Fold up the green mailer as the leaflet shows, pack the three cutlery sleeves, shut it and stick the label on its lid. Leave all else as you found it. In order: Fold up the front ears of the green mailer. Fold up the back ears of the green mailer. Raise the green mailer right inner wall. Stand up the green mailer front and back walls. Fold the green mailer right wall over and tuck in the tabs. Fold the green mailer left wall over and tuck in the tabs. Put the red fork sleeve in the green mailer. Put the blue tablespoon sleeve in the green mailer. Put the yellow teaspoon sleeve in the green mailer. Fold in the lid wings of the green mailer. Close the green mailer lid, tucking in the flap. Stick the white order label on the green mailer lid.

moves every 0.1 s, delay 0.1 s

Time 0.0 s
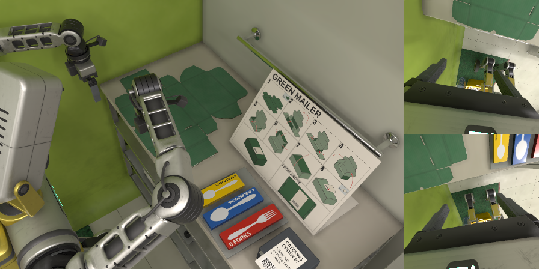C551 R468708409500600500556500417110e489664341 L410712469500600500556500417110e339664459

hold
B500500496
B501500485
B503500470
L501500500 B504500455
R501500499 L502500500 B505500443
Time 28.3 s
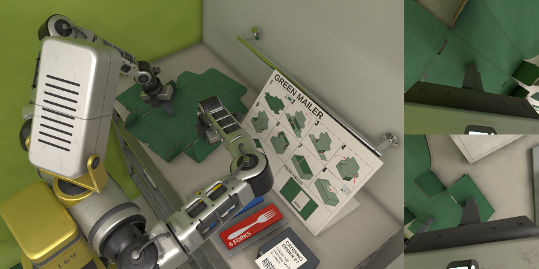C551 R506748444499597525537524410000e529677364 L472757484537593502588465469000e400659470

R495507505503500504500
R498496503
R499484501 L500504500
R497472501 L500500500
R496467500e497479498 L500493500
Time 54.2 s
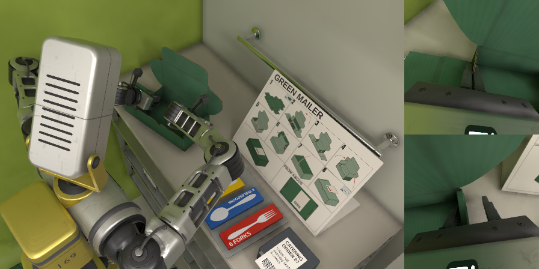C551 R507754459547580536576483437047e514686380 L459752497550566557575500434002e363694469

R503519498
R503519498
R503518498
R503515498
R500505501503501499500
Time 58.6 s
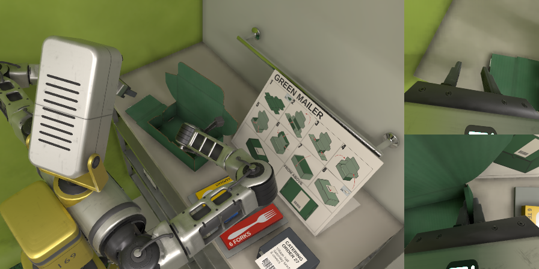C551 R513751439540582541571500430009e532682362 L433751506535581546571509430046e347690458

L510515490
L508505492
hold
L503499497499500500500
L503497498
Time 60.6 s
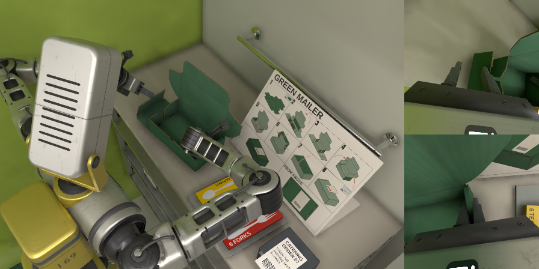C551 R514751438534581548570513429009e535684357 L454736489556579526569473433046e352690462

R501500498511498512500 L518482496481500480500
R501500498509499510500 L512488496483500482500
R500500499506499506500 L514496491490500489500
L518501484496500496500
L518495483
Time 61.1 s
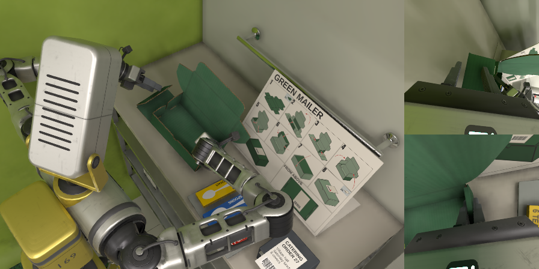C551 R515751437522577559566533433009e540689346 L463729485576564506556438445046e351690461

R499500501501498501500 L514486487
R499500501500499500500 L512484489500500500500
R499500501499499499500 L511488489499500499500
R499500501498499498500 L512495488498500498500
R499500501497500497500 L512501488
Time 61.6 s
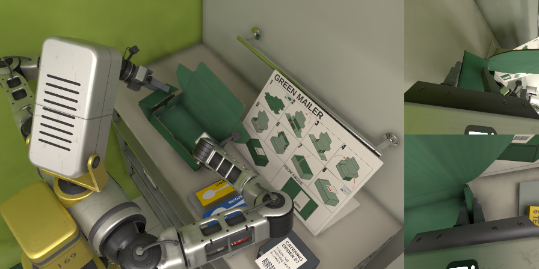C551 R515751437521578559567532434009e540689346 L470723479577564505556437446047e356690465

R498500501496500496500 L512507488
R498500502495500495500 L511512489501500501500
R498500502494500494500 L509517492503500503500
R498500502494500494500 L507521495505500505500
R499500502494500494500e495497508 L505524500508501508500e516494509
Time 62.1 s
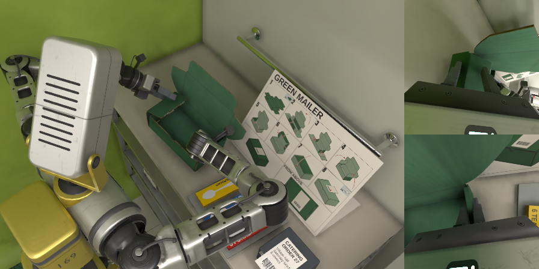C551 R514751438529580552570519431009e538686352 L475729474576565507557440445046e361691468

R498500502494499494500e491493515 L503526504511500512500
R498500502495499495500 L502525507514500514500
R498500502495499495500 L502526506515500516500
R498501501496499496500 L503524505515500516500
R499501501497499497500 L503522504515499516500
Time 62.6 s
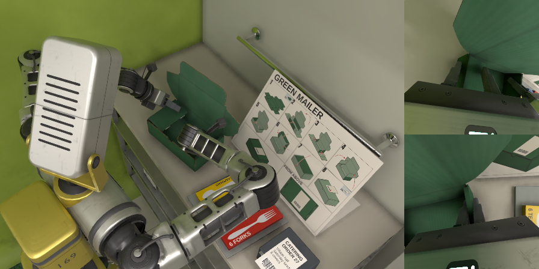C551 R513751438539582542571503430009e533682360 L476742476558578523568469433046e372690473

L500519504513499514500e528499508
L497516505511500511500
L493516508508500508500
L490518510506500507500
L491516508506500507500
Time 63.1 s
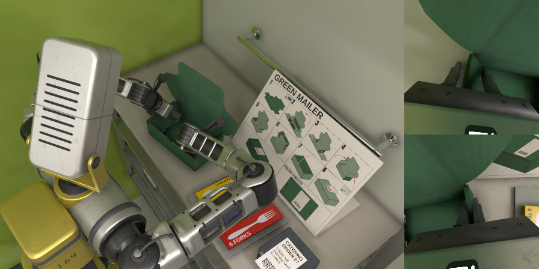C551 R513751439540582541571500430009e532682362 L475751479542582540572498430046e384691476

L494513505507500508500
L495513504508500509500
L496515504508500509500
L497515503
L498511502502499502500
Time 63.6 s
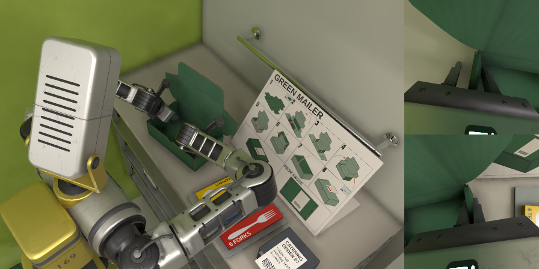C551 R513751439540582541571500430009e532682362 L473755481530581550570516431046e390692477

L497501503
L496492505
L495491507
L496495506
L497503504
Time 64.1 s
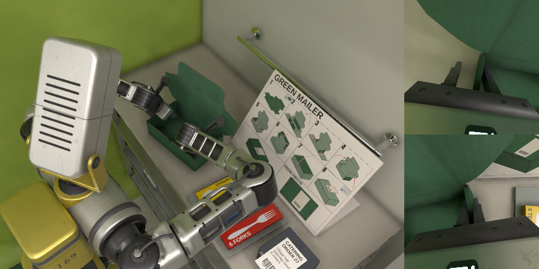C551 R513751439540582542571501430009e532682361 L471753482529581550571517432046e389691477

L498510503e499501500
L498516502501500500500e503502500
L497519503
L497520503
L497519503
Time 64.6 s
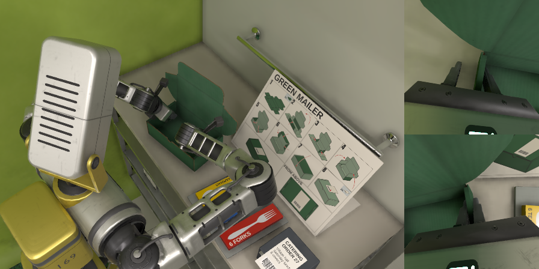C551 R513751439540582541571500430009e532682362 L471755483531581550570516431047e388691477

L497519503
L498516503
L500505501500499498500
L503495499498499495500
L504492499500500494500
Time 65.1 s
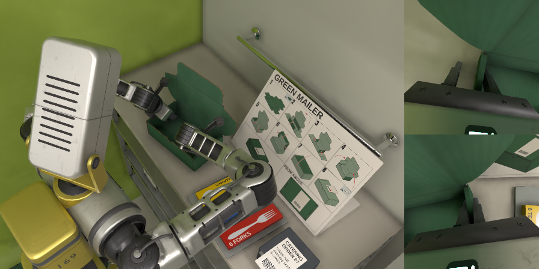C551 R513751439540582541571500430009e532682362 L471755482530583547571513431046e388691477

hold
hold
hold
R500501500500500500540
R500501500500500500540
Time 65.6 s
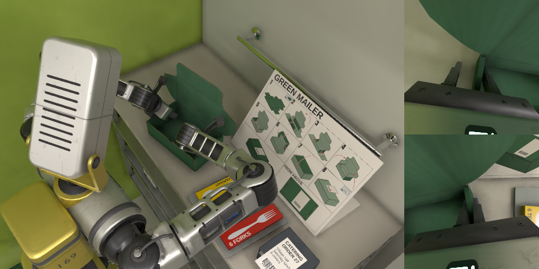C551 R513751439540582541572500430009e532682361 L472753482534581547571510431046e386691476

R500500501500500500540
R500499501500500500520
hold
hold
R499498499 L500497499
R495484495 L498485495498500498500
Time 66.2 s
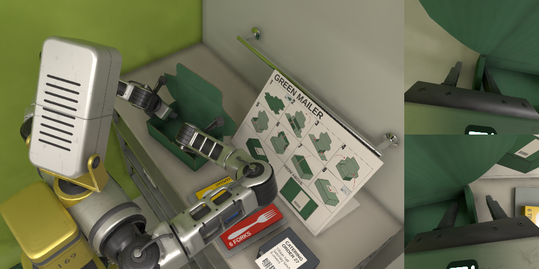C551 R513751439540582541572500430064e532682362 L472753482534581547571510431046e386691476

R490468489 L496470491496500497500
R488458482499501501500 L494460488495502496500
R492460475498502502500 L492456488496506497500
R504477458494503506500 L489456495499517501500
R516496442491506511500 L486457502501529504500
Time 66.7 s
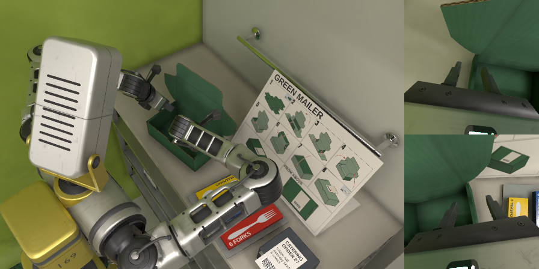C551 R509736431539583540571500429064e533672356 L469737477540582541569503428046e378687475

R523506434489507514500 L484459505502535506500
R524510432489508514500 L483460506503536507500
R524511431489508514500 L486462508504536507500
R524511431488508514500e506509432 L490464510504536507500e497491499
R523510432488507514500 L497466512504537507500
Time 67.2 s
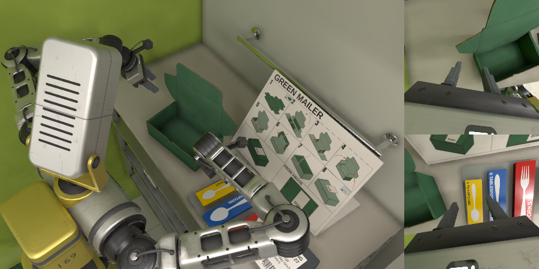C551 R519737398522595521561503421064e543674325 L461715480549585517516511402046e364684469

R522510434489507514500 L505467515504537507500
R519509443490507512500 L512469519504536507500
R515507456492505509500 L515470521504535507500
R509504475495503505500 L514474520503531506500
L512479516503525505500
